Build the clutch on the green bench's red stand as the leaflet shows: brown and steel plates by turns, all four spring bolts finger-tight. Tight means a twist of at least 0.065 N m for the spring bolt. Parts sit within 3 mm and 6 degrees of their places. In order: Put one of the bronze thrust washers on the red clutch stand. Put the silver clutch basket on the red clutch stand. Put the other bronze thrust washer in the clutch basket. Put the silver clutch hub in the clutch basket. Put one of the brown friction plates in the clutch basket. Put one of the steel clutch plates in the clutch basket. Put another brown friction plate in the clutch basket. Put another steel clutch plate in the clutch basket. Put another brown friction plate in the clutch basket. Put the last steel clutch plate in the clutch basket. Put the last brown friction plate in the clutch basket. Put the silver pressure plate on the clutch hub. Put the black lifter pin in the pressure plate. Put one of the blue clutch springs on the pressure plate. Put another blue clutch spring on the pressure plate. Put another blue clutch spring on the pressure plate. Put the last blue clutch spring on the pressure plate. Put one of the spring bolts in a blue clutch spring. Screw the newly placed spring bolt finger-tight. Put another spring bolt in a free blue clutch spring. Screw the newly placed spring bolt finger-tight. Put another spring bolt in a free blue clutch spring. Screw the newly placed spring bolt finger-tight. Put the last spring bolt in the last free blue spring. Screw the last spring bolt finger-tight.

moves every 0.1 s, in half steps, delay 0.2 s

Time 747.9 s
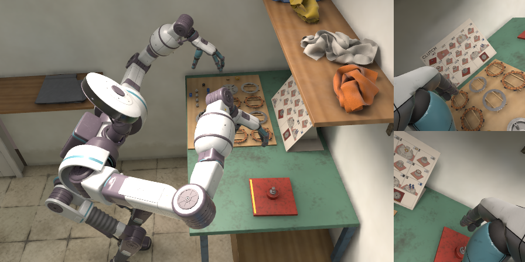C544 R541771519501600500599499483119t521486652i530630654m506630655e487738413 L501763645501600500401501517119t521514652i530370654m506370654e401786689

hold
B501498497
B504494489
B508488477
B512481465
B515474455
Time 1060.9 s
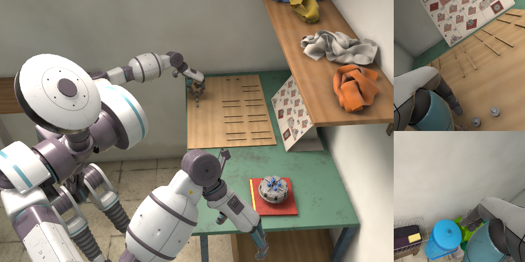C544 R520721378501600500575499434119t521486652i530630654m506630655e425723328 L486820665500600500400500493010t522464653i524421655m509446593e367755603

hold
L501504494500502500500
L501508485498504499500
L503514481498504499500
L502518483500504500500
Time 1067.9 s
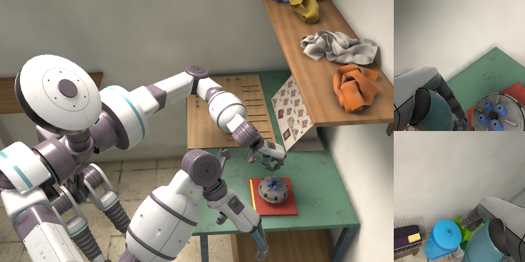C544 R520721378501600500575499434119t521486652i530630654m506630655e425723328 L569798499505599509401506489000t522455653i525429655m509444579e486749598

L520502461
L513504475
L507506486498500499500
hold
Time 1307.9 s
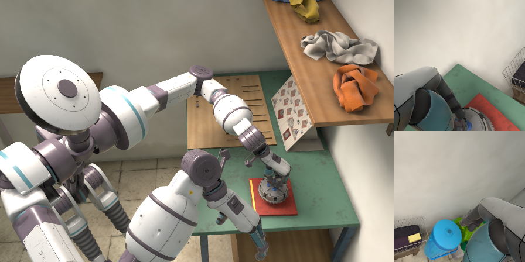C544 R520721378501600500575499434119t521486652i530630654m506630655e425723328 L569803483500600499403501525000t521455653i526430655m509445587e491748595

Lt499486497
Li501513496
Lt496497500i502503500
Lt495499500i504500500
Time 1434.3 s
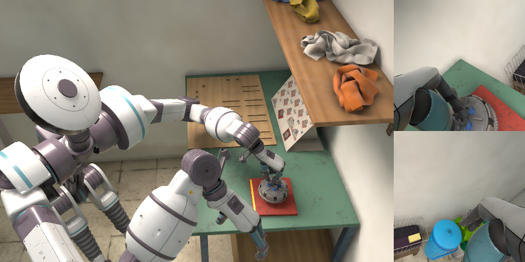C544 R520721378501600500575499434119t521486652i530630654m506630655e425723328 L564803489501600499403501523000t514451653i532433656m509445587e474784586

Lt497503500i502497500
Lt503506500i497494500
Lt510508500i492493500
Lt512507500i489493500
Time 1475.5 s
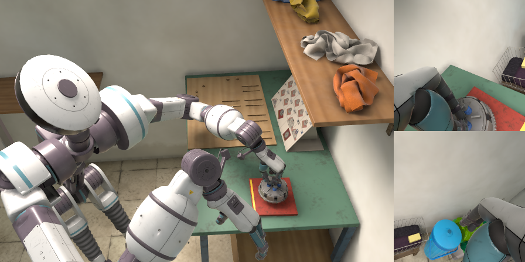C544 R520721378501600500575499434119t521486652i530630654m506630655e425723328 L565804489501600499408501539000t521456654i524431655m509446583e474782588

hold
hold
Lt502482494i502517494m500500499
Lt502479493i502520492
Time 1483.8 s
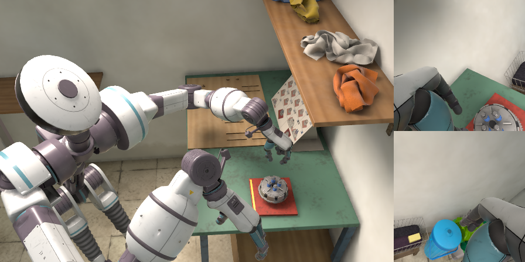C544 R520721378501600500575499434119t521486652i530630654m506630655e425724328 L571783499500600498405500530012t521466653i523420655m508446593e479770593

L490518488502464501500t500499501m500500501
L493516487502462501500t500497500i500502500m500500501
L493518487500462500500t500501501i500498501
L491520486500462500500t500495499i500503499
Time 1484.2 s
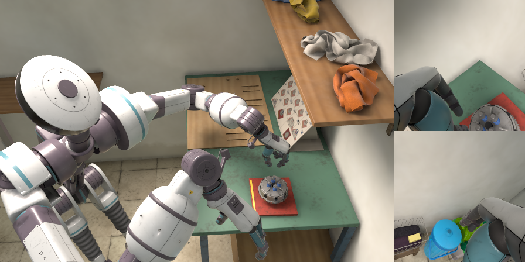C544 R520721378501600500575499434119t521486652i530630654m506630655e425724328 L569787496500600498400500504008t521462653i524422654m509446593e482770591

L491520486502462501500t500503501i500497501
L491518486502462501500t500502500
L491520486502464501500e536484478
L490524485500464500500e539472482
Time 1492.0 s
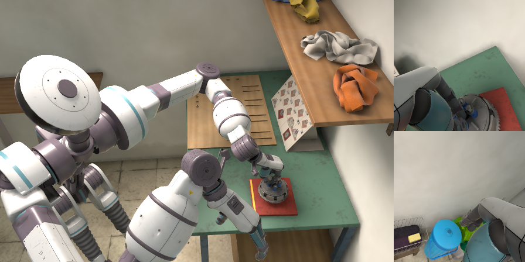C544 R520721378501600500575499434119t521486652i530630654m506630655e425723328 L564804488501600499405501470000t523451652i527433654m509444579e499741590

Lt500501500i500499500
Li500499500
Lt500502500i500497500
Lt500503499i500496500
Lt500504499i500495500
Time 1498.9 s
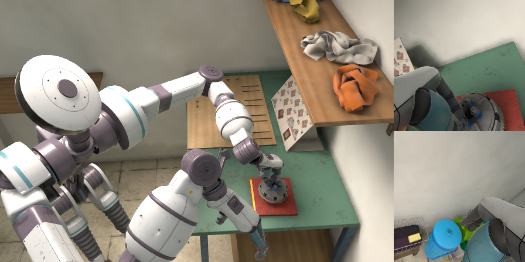C544 R520721378501600500575499434119t521486652i530630654m506630655e425724328 L564804489500600499412500453000t522454653i524430654m509444579e502743587

L502502501499506502500
L502502501499514502500
L503502499500514500500e500462509
L501502498
hold
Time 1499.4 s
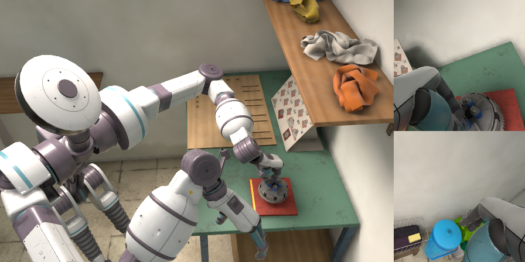C544 R520721378501600500575499434119t521486652i530630654m506630655e425724328 L564804489500600499410499456000t523454653i524430654m509444579e502740588

hold
L503502499499502502500
L502502501499508502500
L503502499500514500500
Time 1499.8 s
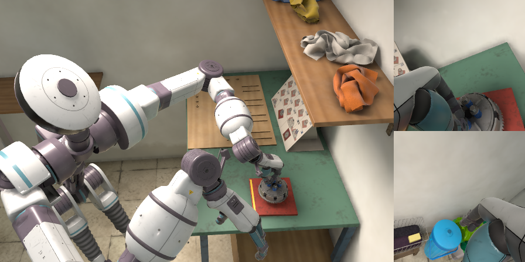C544 R520721378501600500575499434119t521486652i530630654m506630655e425723328 L564804489500600499409500459000t523454653i524430654m509444579e502737588

L501502498500512500500e495486509
hold
hold
hold
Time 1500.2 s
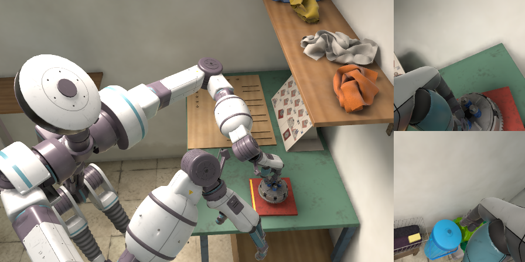C544 R520721378501600500575499434119t521486652i530630654m506630655e425724328 L564804489500600499406499465000t524454653i524430654m509444579e502734590

L500500500500500500500
hold
hold
hold
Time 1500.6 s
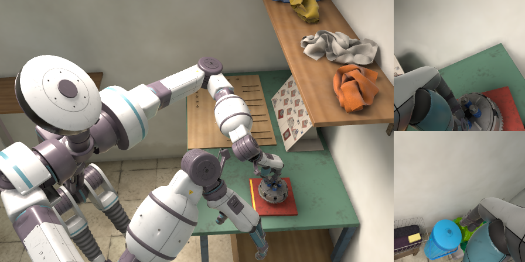C544 R520721378501600500575499434119t521486652i530630654m506630655e425724328 L564804489500600499406500465000t524454653i524430654m509444579e502734590

Lt501473489i505525489m500500499
Lt500489496i502511496
Lt500501500i500499500m500500501
Lm500500501
hold
Lt500500499i500499500
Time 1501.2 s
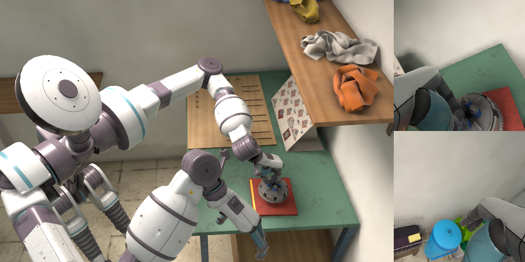C544 R520721378501600500575499434119t521486652i530630654m506630655e425724328 L564804489500600499406500465000t523455653i524429655m509444579e502734590

Lt500501500i500498500
Lt500503500i499497500
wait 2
Lt499501500i500499500m500499504
L501500498t499501500i500499500
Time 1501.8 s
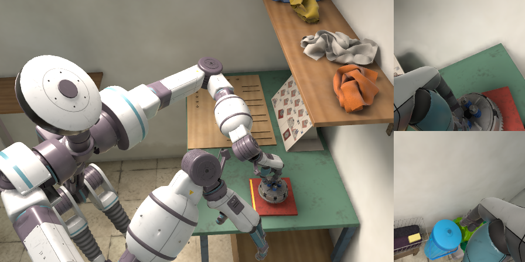C544 R520721378501600500575499434119t521486652i530630654m506630655e425724328 L564804489500600499406499465004t523459653i524425655m509444580e501734590

L501498498500502500500m500499504
L501492498t499503500i499497500m500500503
L500488500t499501500i500499500m500503506
L500482500t499503500i499497500m500501504
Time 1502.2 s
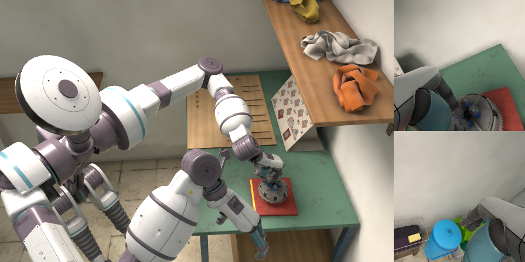C544 R520721378501600500575499434119t521486652i530630654m506630655e425724328 L564804489500600499406499466006t522460653i524424655m509443584e502734590

L500482500i500498500
Lm500500503
L500494500m499500503
hold
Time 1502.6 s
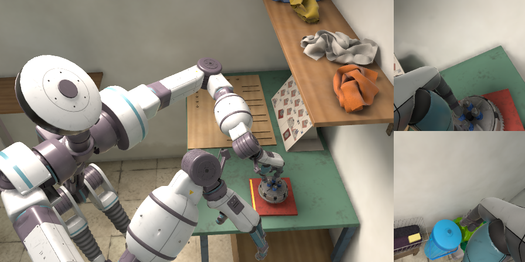C544 R520721378501600500575499434119t521486652i530630654m506630655e425724328 L564801489500600499406499466010t522463653i523421655m509445588e501735590

Lm500500502
hold
hold
L503490499t500503500i499497500
L502476501t500506500i499494500
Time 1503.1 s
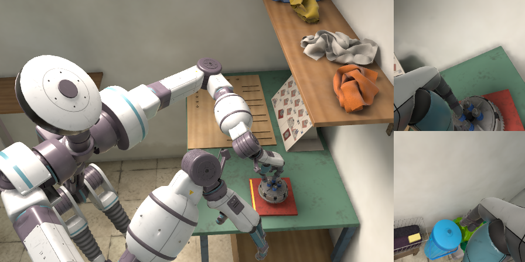C544 R520721378501600500575499434119t521486652i530630654m506630655e425724328 L564800489500600499406499466010t522463653i524421655m509445592e501735590

L500456504t500509500i499491500
L499442511t500511500i499489500
L500432521t500512500i499489500
L501432532t500512500i499489500
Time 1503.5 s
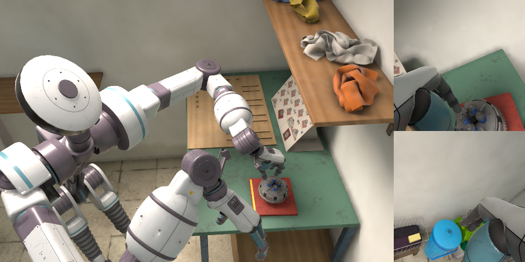C544 R520721378501600500575499434119t521486652i530630654m506630655e425724328 L564794490500600499406500466020t521470653i523414655m509445593e500737590

L501440541t500512500i499489500
L502450544
L502462539
L501472532
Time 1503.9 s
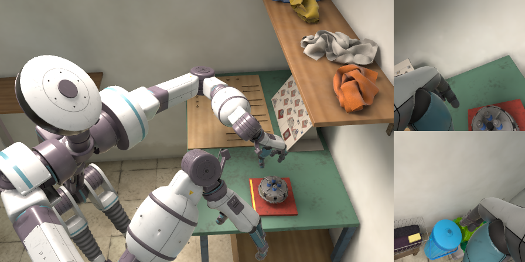C544 R520721378501600500575499434119t521486652i530630654m506630655e425724328 L564781496500600498406500466042t521485653i521400655m509445593e494747593

L500482522
L500488513
L501494507
hold
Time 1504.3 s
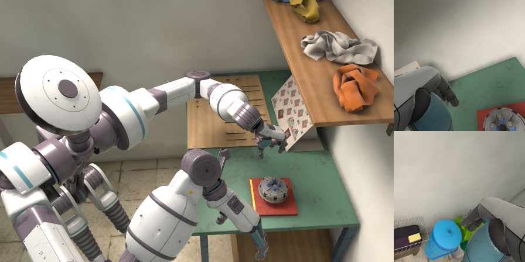C544 R520721378501600500575499434119t521486652i530630654m506630655e425724328 L564775502500600498406500466045t521487653i521397655m509445593e490753594

hold
hold
L500500500499500502500
hold
hold
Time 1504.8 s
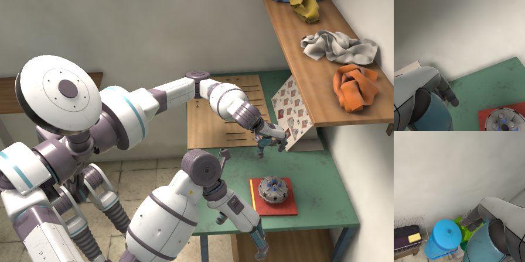C544 R520721378501600500575499434119t521486652i530630654m506630655e425724328 L565775503500600499406500466045t521487653i521397655m509445593e489753594

hold
hold
hold
hold
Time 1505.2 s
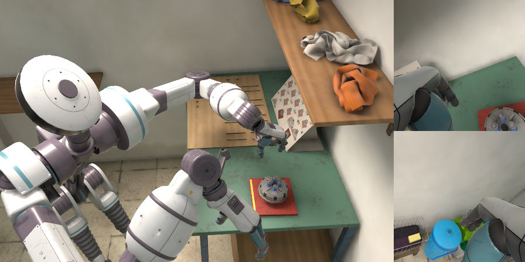C544 R520721378501600500575499434119t521486652i530630654m506630655e425724328 L565775503499600498406499466045t521487653i521397655m509445593e489753594

hold
hold
hold
hold
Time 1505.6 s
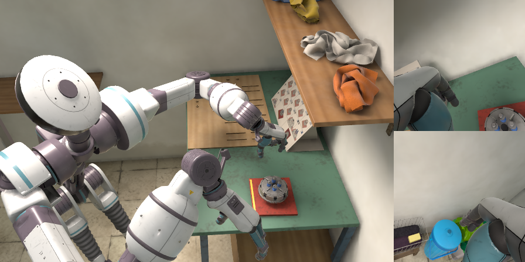C544 R520721378501600500575499434119t521486652i530630654m506630655e425724328 L565775503499600498406499466045t521487653i521397655m509445593e489753594

done
